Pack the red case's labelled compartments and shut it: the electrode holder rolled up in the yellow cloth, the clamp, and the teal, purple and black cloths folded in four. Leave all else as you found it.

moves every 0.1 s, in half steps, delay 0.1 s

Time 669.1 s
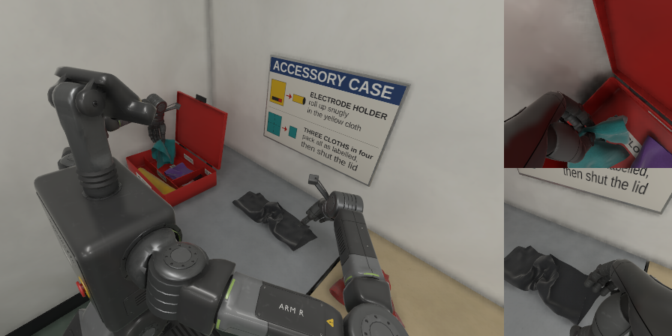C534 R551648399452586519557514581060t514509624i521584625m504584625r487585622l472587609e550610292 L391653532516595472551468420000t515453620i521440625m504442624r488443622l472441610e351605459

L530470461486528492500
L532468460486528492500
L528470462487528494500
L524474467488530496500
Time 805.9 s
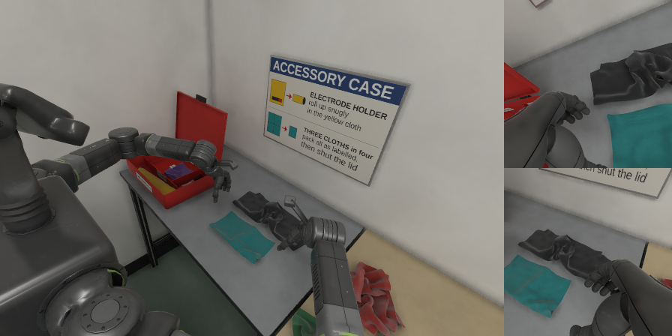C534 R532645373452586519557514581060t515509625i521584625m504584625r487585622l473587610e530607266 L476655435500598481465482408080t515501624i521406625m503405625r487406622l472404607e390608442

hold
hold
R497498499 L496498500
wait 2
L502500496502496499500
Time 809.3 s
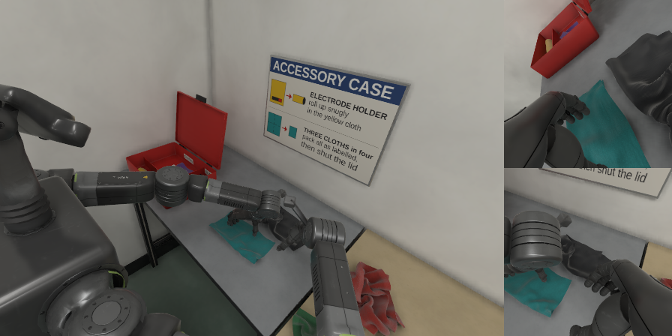C534 R531645372452586519557514581060t515509625i521584625m504584625r487585622l473587610e530607266 L501679415499600501575501434079t515500624i521407625m504406625r487406622l472405607e443616394

L495506499
hold
hold
hold
hold
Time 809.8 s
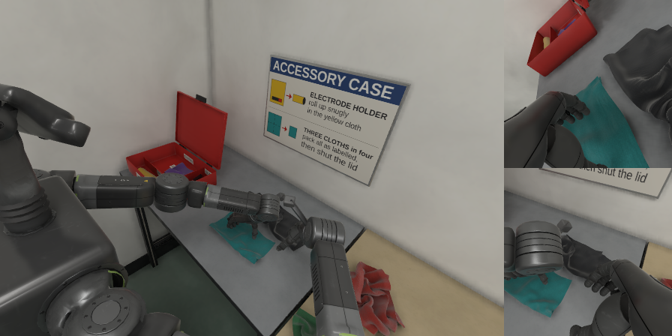C534 R531645372452586519557514581060t515509625i521584625m504584625r487585622l473587610e530607266 L501682415499600501575501434079t515500624i521407625m504406625r487406622l472405607e443620392

hold
L497496502
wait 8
L495502499
L493510500
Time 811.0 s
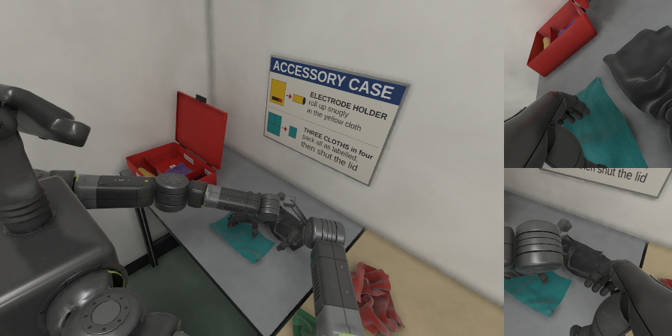C534 R531645372452586519557514581060t515509625i521584625m504584625r487585622l473587610e530607266 L501682415499600501575501434079t515500624i521407625m504406625r487406622l472405607e443620392

L493510500
L496504500
hold
hold
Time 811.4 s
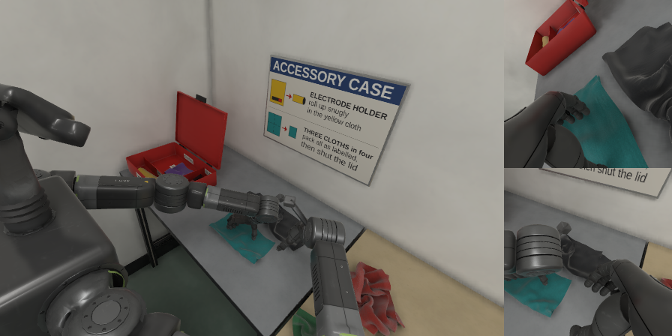C534 R531645372452586519557514581060t515509625i521584625m504584625r487585622l473587610e530607266 L500684415499600501575501434079t515500624i521407625m504406625r487406622l472405607e443621392

hold
R495498499 L495498499
R492498498 L493498497 B502499500
R486498497 L486498497 B505497500
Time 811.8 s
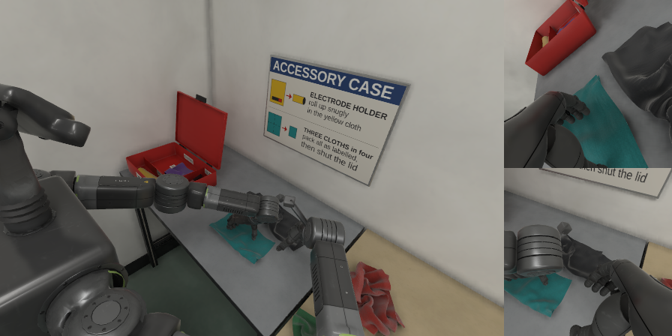C534 R531645372452586519557514581060t515509625i521584625m504584625r487585622l473587610e530607266 L500684415499600501575501434079t515500624i521407625m504406625r487406622l472405607e443621393

R481498495 L481498495 B508495500
R478498495 L478500495 B510494500
R474498492 L474500492 B511493500
R470498493 L470498493 B512493500
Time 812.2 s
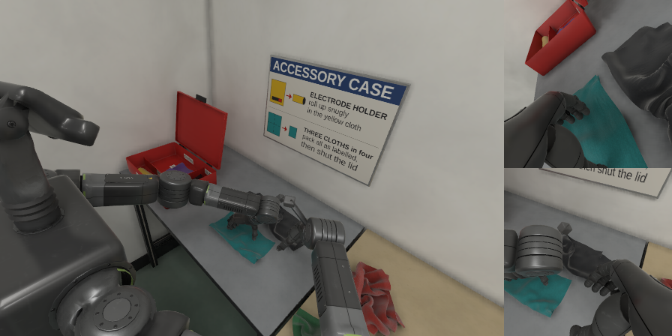C534 R532645372452586519557514581060t515509625i521584625m504584625r487585622l473587610e533607265 L501684415499600501575501434079t515500624i521407625m504406625r487406622l472405607e443623399

R469496491 L469496491e478502534 B512493500
R469496491 L469496491e484492531 B512493500
R472498491 L470498493e487486529 B511493500
R472498491 L473498493e488490523 B510494500
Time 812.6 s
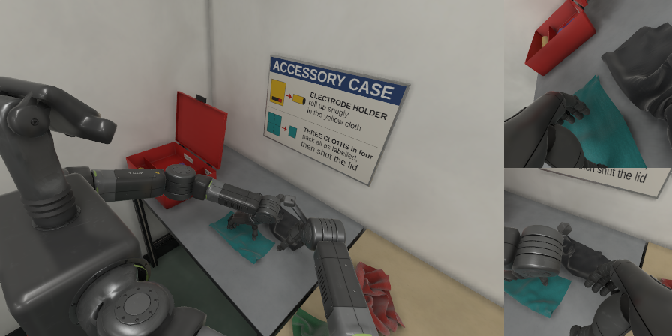C534 R532645372452586519557514581060t515509625i521584625m504584625r487585622l473587610e539607265 L501684415500600501575501434079t515500624i521407625m504406625r487406622l472405607e445623411

R477496493 L477498493e491494517 B509495500
R481496495 L482496494e495496510 B507496500
R486498497 L487496498 B504497500
R492496498 L492496498
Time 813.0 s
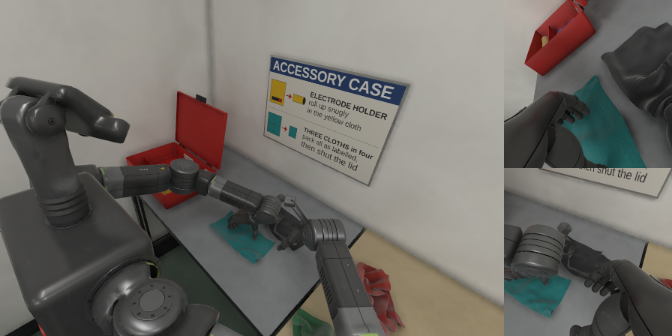C534 R532645373452586519557514581060t515509625i521584625m504584625r487585622l473587610e542606265 L501684415499600501575501434079t515500624i521407625m504406625r487406622l472405607e446622415

R495496499
hold
hold
hold
